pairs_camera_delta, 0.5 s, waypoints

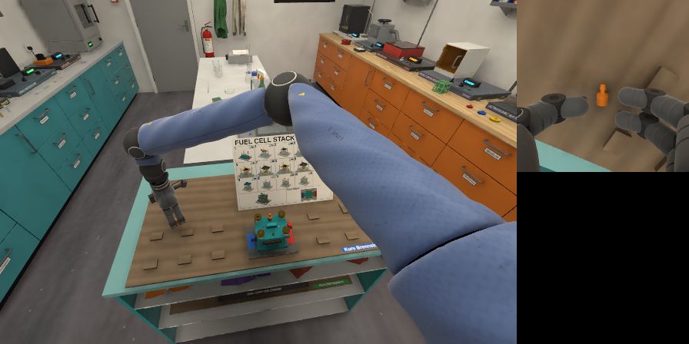R -333 177 862, 0 73 68, 56 57 -60, 31, tips 0 -28 158, 15 26 160, -15 26 160. Base. Head -4 42. Camera 753, 0 -74 -67

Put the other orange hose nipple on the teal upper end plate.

position x=+0 y=+23 z=+22 rotation rx=-0.1 ry=+0.4 rz=-0.4 grip=-1 thumb thumb_x=+0 thumb_y=+0 thumb_z=+0 index index_x=+0 index_y=-1 index_z=+0 middle middle_x=+0 middle_y=+0 middle_z=+0 | base forward=+0 left=+0 turn_left=+0.0 | head pan=-0.1 tilt=+0.0
